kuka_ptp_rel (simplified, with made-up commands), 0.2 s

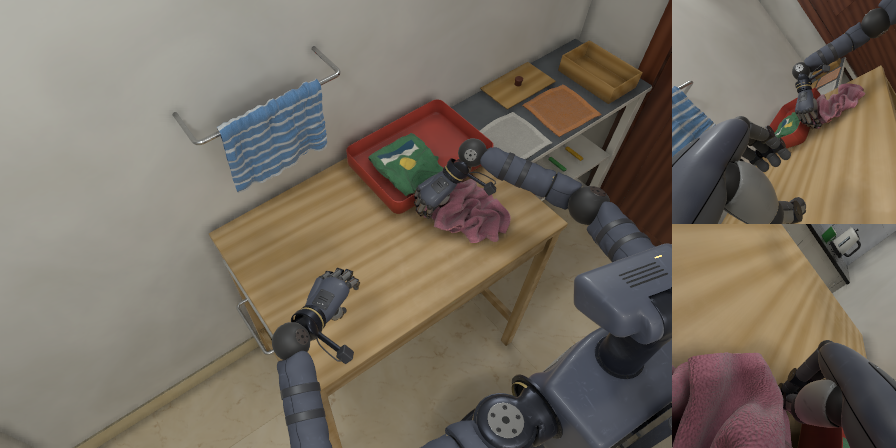R joints 76 20 -67 55 103 -72 -71, 662 -58 837, 17 9 -98, -9 99 8, 0, tips 11 51 123, 20 49 125, 3 53 127, -13 47 122, -28 49 109. L joints 86 88 -72 106 140 -55 -50, 472 312 1012, 24 -40 -88, -45 76 -47, 44, tips 15 -17 124, 21 -76 125, 4 -76 126, -13 -77 122, -28 -79 109. Torso joints 557. Base. Camera -53 549 2099, 53 -24 -81, -50 -86 -8

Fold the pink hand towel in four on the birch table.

R: PTP_REL {A1 0.00, A2 -0.03, A3 -0.01, A4 -0.07, A5 0.01, A6 0.00, A7 -0.04}
R: SET_thumb({thumb_x 0.5, thumb_y 3.1, thumb_z -2.8})
R: SET_index({index_x -0.3, index_y -1.9, index_z -1.7})
R: SET_middle({middle_x 0.0, middle_y -1.4, middle_z -0.6})
L: GRIP(44.5)
